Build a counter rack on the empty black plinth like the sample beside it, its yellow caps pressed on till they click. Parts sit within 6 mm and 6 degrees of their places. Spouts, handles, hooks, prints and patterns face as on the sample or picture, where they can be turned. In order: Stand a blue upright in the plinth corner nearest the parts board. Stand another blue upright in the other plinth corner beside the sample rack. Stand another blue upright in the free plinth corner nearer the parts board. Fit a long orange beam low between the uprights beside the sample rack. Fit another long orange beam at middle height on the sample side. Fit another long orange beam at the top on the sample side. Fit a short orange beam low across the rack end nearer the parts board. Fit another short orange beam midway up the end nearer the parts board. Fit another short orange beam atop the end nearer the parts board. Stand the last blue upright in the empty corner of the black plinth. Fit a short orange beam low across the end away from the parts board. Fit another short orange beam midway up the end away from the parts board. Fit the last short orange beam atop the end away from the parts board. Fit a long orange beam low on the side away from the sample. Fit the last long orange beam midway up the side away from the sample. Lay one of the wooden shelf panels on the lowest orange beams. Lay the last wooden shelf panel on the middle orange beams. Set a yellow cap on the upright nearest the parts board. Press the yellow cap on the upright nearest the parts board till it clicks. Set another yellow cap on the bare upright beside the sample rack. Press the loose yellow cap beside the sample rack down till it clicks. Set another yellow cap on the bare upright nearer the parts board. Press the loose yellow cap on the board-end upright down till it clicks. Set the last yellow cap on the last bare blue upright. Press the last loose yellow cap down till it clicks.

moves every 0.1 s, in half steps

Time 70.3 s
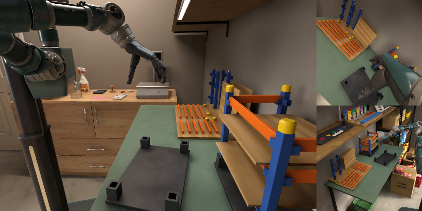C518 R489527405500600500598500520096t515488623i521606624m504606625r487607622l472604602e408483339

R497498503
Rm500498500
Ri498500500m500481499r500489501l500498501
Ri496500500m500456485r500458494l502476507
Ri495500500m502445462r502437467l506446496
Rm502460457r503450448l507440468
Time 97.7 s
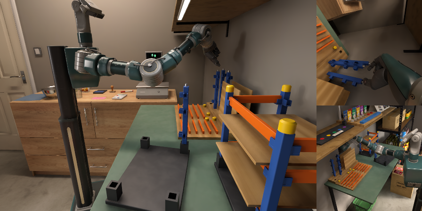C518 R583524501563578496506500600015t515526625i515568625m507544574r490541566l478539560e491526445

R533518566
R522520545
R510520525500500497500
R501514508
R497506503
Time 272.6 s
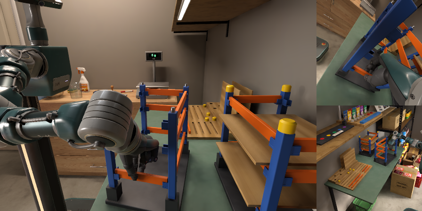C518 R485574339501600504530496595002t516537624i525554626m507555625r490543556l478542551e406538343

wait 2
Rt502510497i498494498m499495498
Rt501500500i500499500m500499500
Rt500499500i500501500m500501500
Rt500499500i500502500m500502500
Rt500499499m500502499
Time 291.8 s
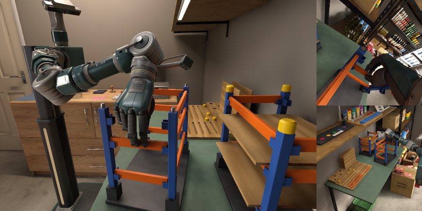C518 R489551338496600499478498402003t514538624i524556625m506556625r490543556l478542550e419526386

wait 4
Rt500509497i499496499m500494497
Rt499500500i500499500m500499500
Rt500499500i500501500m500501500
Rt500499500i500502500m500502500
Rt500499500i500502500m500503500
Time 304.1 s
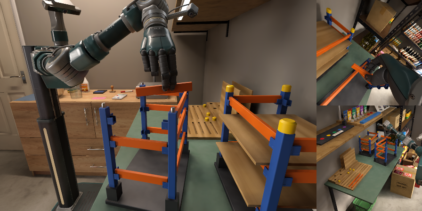C518 R503523353505600503501503400003t515539624i524556625m507556625r490542556l478541551e428512392

R438536470499538510500
R443536471502536510500
R454526468508526507500
R466516466511516502500
R478506470513508501500
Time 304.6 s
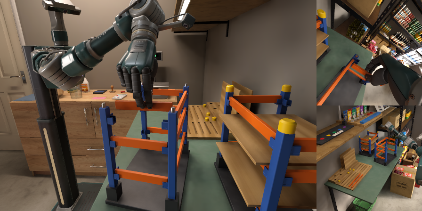C518 R491531345501600508477508403003t515539624i524556625m507556625r490542556l478541551e424515389

R489502480510502498500
R495498493
R496498499
R497498503500500500500
hold
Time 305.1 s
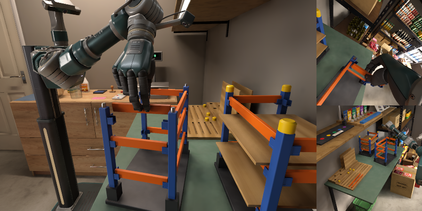C518 R491531343502599512477512403003t515539624i524556625m507556625r490542556l478541551e424514389

Rt503519493r499501499l500501500
hold
hold
hold
R495498503
hold
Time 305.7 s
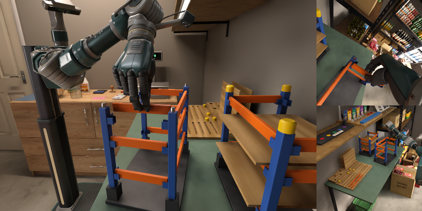C518 R491531343502599512477512403003t516539624i524556625m507556625r490543556l478542551e424514389

hold
R496496505
hold
hold
R496500499
R492502493501498498500
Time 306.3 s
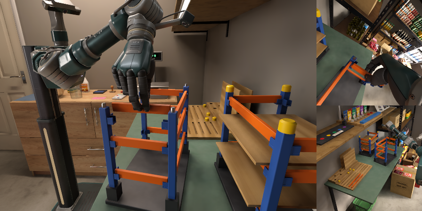C518 R490531342502599512477512403003t516539624i524556625m507556625r490543556l478542551e424514389

R491504486
R489504482501498498500
R492506488
R494506492
R495506493
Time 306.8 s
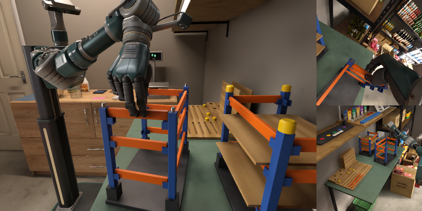C518 R489533338502599513479513403003t516539624i524556625m507556625r490543556l478542551e422514388

R494506489497500500500
R494506498490500502500
R496508507483500504500
R499508513482500506500
R501508511483500504500
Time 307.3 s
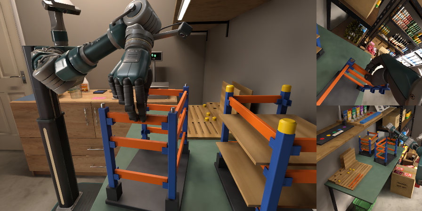C518 R489535338499600502478502402003t516539625i524557625m507556625r490543556l478542551e421517387

R499504507
R496502505
hold
hold
hold
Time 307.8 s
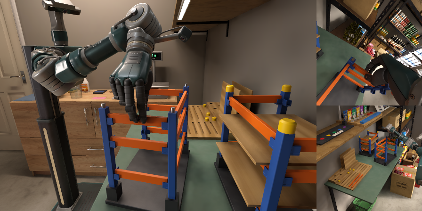C518 R489536338499600499479499402003t516539625i524557625m507556625r490543556l478542551e420519386

hold
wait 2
Rt501510497i499495499m499495498
Rt500499500i500499500m500499500
Ri500501500m500501500
Rt500499500i500502500m500502500
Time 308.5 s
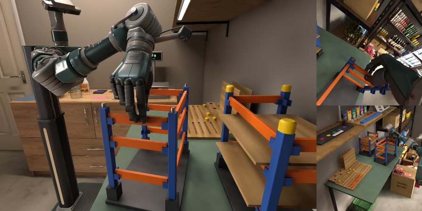C518 R489536338499600499479499402006t516536625i524557625m506557625r490543556l478542551e420519386

Rt500499500i500503500m500503500
Rt500498500i500503500m500503500
Rt500497500
Ri500501500r500499504l501498502
Rl500499503
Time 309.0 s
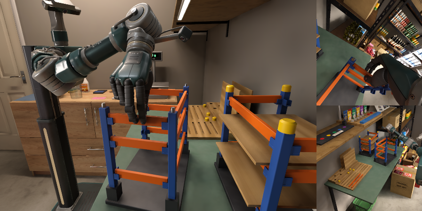C518 R489536338499600499479499402012t515533625i524561625m506560625r490543557l478542552e420519386

Rr500498507l501498505
R497498503r500500504l500499503
Rr500501503
Rr500500502l500500502
Rr500500502
hold
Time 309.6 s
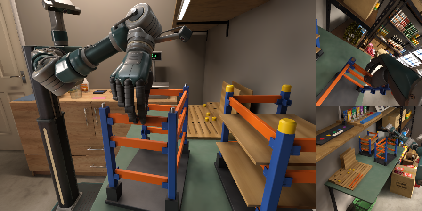C518 R489536338499600499479499402012t515533625i524561625m506560625r490541564l478540557e420519386

R497492503497500500500r500499501l501500502
R496480505494500500500
R504468511490496499500r500499501
R517462520489490498500l500499501
R536464534488482492500
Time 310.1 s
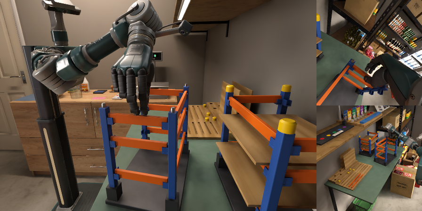C518 R490531339499600494482494402012t515533625i524561625m506560625r490540566l479539559e421517387

R557466550489472488500
R566472565492464485500
R564478579495460485500
R551486594496460486500
R536494605499460489500e496522499
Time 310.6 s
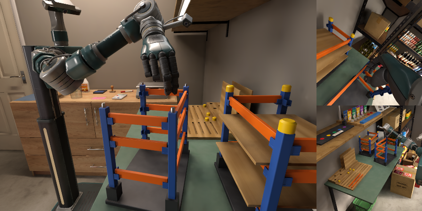C518 R507524356514598489511487401012t515533625i524561625m506560625r490540566l478539560e424520389

R522498612502462491500e494520498
R512502614504464493500e496520499
R507506617504466495500e500520503
R503508616503468497500
R500508616504468498500
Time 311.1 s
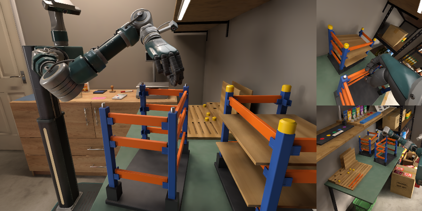C518 R512525385522598496540487409012t515533625i524561625m506560625r490540566l478539560e423525389

R500510616504468498500
R500514616504468498500
R503520616504468501500
R505524613503468503500e522516524
R509528611502470504500e523512525
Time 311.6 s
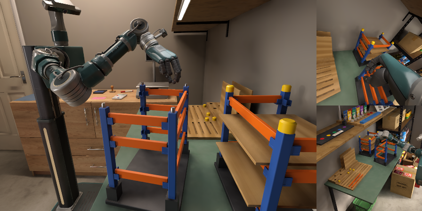C518 R513530415521598505564490424012t515533625i524561625m506560625r490540566l478539560e427531394

R513534610502470504500e525516529
R519542606500470506500
R523552602498470509500
R528556596495470509500
R531560596495472509500
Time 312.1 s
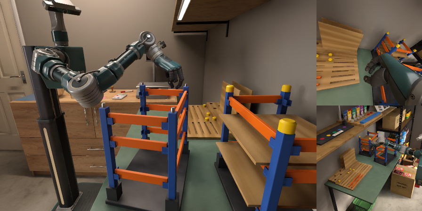C518 R519542441513599509583494444012t515533625i524561625m506560625r490540566l478539560e435535404

R532562594495474509500
R531562596493476508500
R531558596493478505500
R530554597495478503500
R530554600496478505500e527506566
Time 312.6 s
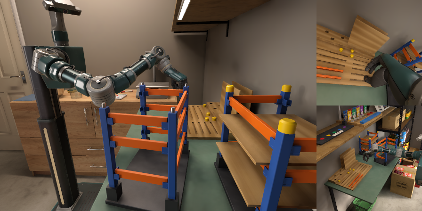C518 R527558466505600506593498464012t515533625i524561625m506560625r490540566l478539560e443540420

R528552601495478503500e528500569
R528550601496480502500
R527550600496480502500
R527550597496482502500
R525550593496482502500
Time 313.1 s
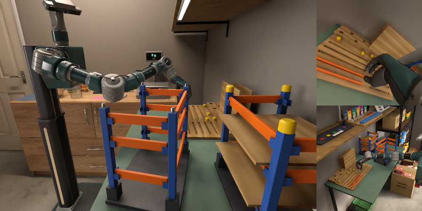C518 R535572491500600502598500481012t515533625i524561625m506560625r490540566l478539560e449540440

R522552588497484500500
R519552575497486500500
R516554561497488500500e502496565
R509546542498492499500e503492545
R504534522e503492524
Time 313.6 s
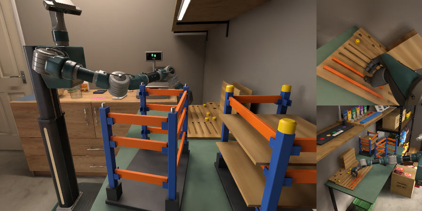C518 R540585508499600499600501493012t515533625i524561625m506560625r490540566l478539560e450540458

R501518508
R499508502500500500500
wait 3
R497498500
hold
hold
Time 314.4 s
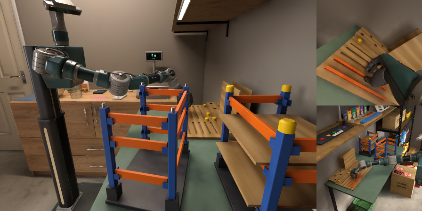C518 R541588509499600499600501493012t515533625i524561625m506560625r490540566l478539560e451540459

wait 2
R497500500
R498500499
hold
R497498500
hold
Re502508501
R496506502
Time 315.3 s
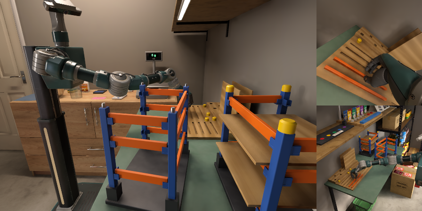C518 R541588509499600499600501493012t515533625i524561625m506560625r490540566l478539560e451540458

R496512502e503502503
R496520502498498499500e504490501
R496526502e503492503
R496522502e503494505
R497514503500500500500e500494506
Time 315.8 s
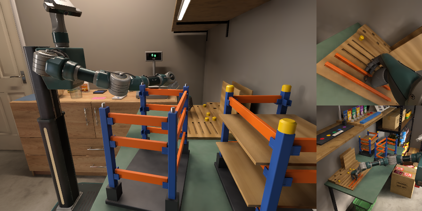C518 R540594509500600498600500494012t515533625i524561625m506560625r490540566l478539560e451540458

hold
hold
R496500502
Rt500507500i500495500m500495500
R497500500
Rt500507499i500494500m500494500
